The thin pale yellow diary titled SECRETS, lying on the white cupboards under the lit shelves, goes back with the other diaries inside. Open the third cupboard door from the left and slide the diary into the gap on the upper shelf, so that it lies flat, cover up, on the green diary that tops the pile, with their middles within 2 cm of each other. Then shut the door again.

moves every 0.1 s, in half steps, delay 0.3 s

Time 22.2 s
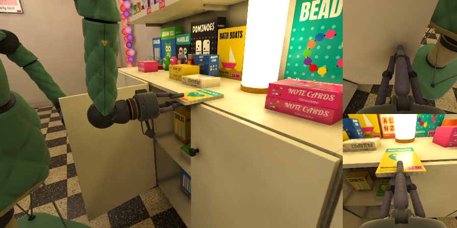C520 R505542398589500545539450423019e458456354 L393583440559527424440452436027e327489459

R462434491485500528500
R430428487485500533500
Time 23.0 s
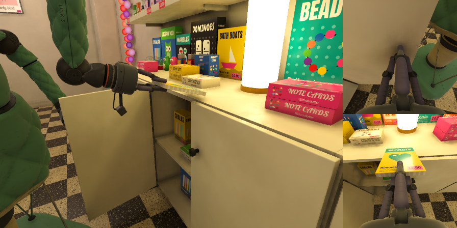C520 R485527395584534542554453430019e442422346 L393583440559527424440452436027e327489459

R445580556
R461602568
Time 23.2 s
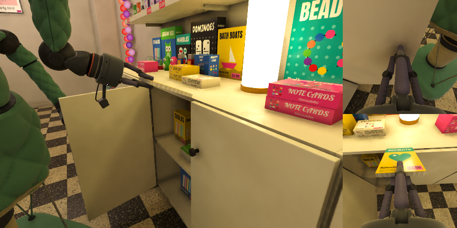C520 R474527396580544541559455433019e438418344 L393583440559527424440452436027e327489459

R472614569
R481620560502498496500
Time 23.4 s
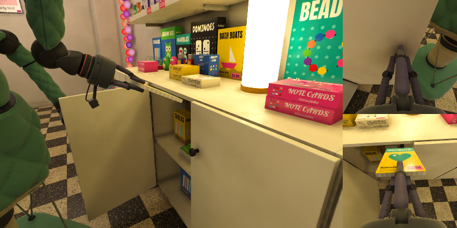C520 R470534401579546540560456433019e440421352 L393583440559527424440452436027e327489459

R492624553503498495500
R502626542505498491500
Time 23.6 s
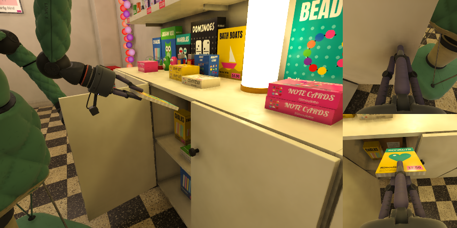C520 R469541405579547540560456433019e443430362 L393583440559527424440452436027e327489459

R511626533506500489500
R521628525507500488500
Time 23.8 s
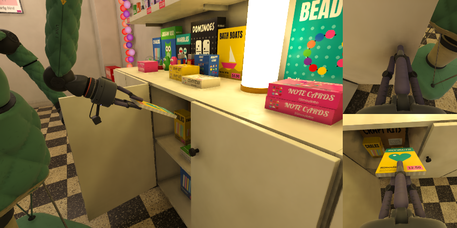C520 R468551410579545541560455433019e444441371 L393583440559527424440452436027e327489459

R525628520507500488500
R527628517507500488500
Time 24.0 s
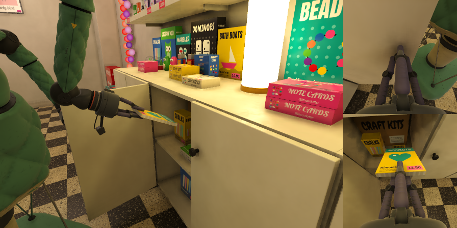C520 R469561413581542541558454433019e446453376 L393583440559527424440452436027e327489459

R528626515507498488500
R528624515507498488500
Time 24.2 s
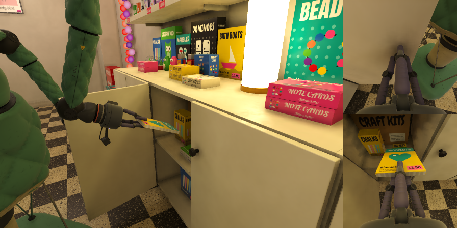C520 R471572415582539542557453432019e448466379 L393583440559527424440453436027e327489459

R526618514507498488500
R521596511506500489500
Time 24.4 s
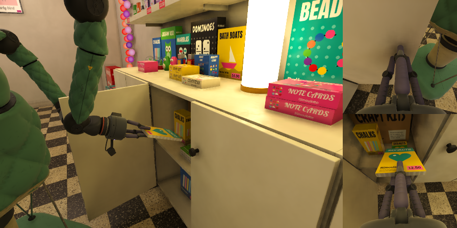C520 R474585417584534543555453431019e449478380 L393583440559527424440453436027e327489459

R516568509
R509536505503500495500
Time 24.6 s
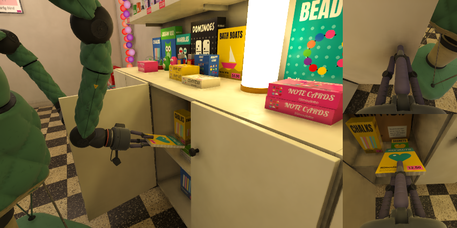C520 R475592418584531543554452430019e450491380 L393583440559527424440453436027e327489459

R505514503
hold
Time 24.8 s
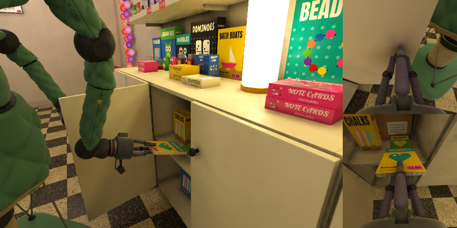C520 R477600419585528544552452430019e449499380 L393583440559527424440453436027e327489459

hold
hold
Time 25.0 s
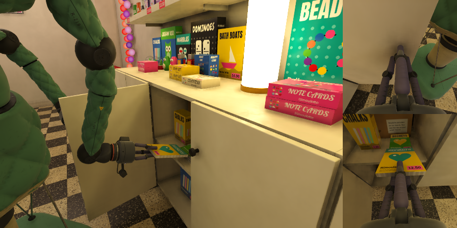C520 R477601419585528544552452430019e449501380 L393583440559527424440453436027e327489459

hold
hold
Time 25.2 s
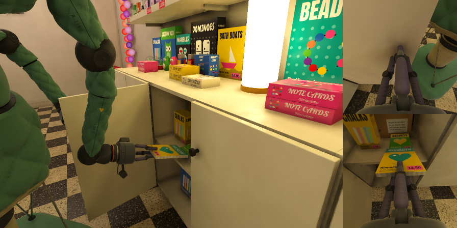C520 R477602419585528544552452430019e449502380 L393583440559527424440453436027e327489459

R503498499
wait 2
R500496500
hold
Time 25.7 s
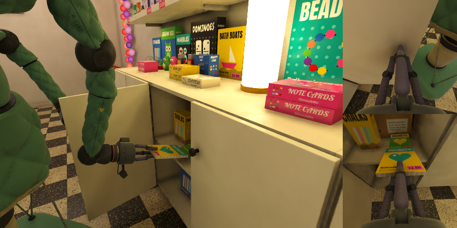C520 R478602419585528544552452430019e449502380 L393583440559527424440453436027e327489459

hold
R509498505502500496500
R522502510503500495500
R544510519506500489500
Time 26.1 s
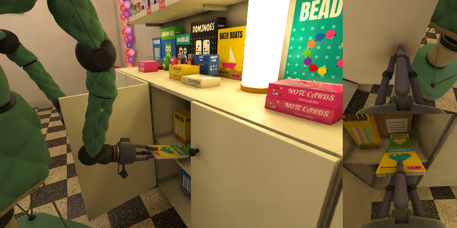C520 R478602419585528544552452430019e449502380 L393583440559527424440453436027e327489459

R561516526509500484500
R575522534510500481500
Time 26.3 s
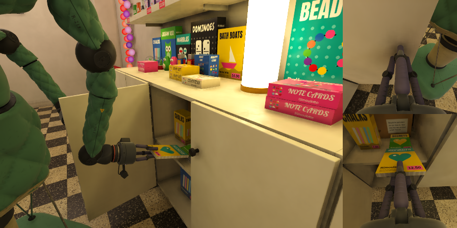C520 R480602420586526544551451429019e450503380 L393583440559527424440453436027e327489459

R581524535511500479500
R579522536510500481500
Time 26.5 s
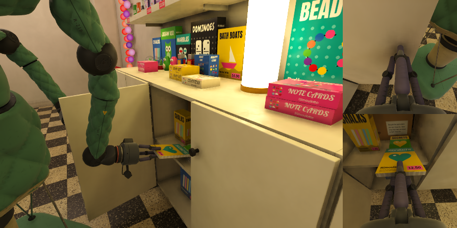C520 R483604422587522545550451428019e450506379 L393583440559527424440453436027e327489459

R571522532510500482500
R562520529508500486500
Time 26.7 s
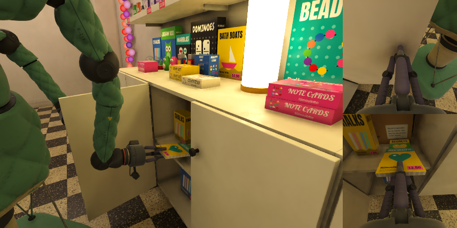C520 R492606426588514545546450426019e451512379 L393583440559527424440453436027e327489459

R555520525507500488500
R547518523506500489500
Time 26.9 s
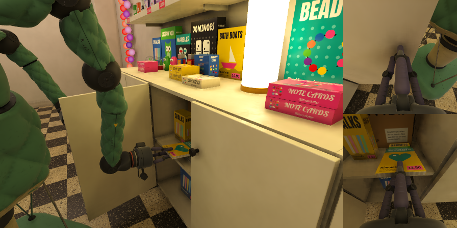C520 R498608428589509545543450425019e451517379 L393583440559527424440453436027e327489459

R540514522505500491500
R532512517504500493500
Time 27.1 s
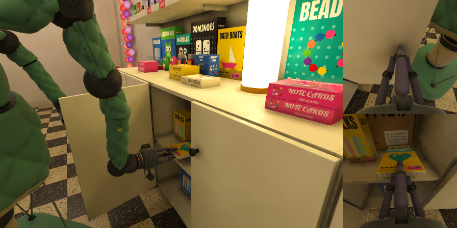C520 R502610430589505545541450424019e451522379 L393583440559527424440453436027e327489459

R524508511503500495524
R513504505
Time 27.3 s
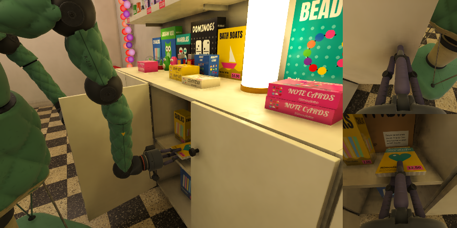C520 R505612432589502545540450423019e451526379 L393583440559527424440453436027e327489459

hold
hold
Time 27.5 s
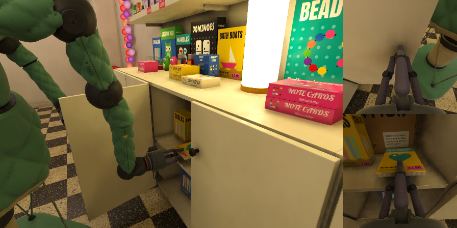C520 R507612433589500545539450423019e450529380 L393583440559527424440453436027e327489459

hold
hold
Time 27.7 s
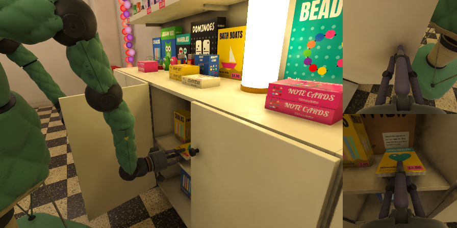C520 R508613433589500545539450423038e450530379 L393583440559527424440453436027e327489459

hold
R492496498
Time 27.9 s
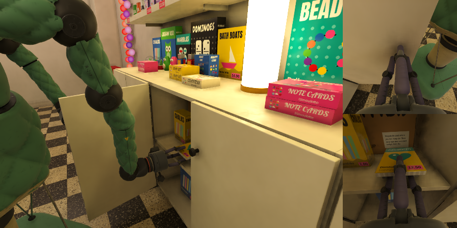C520 R508613433589500545539450423043e450530379 L393583440559527424440453436027e327489459

R485496494
R471496487
R461492479
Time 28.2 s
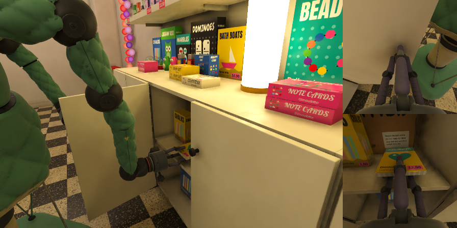C520 R508613433589500545539450423043e450529379 L393583440559527424440453436027e327489459

R461484479
R472472485
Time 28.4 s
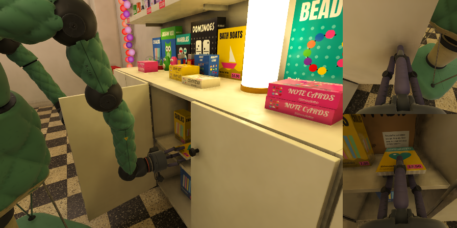C520 R506613433589500545539450423043e450529379 L393583440559527424440453436027e327489459

R489468494
R507470504
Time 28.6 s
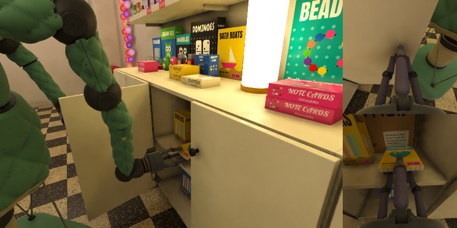C520 R503612431589500545540450423043e450528379 L393583440559527424440453436027e327489459

R523478512
R530488516
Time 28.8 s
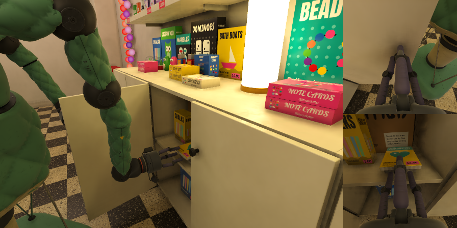C520 R501610430589500545540450423043e450526379 L393583440559527424440453436027e327489459

R536492517
R534496516
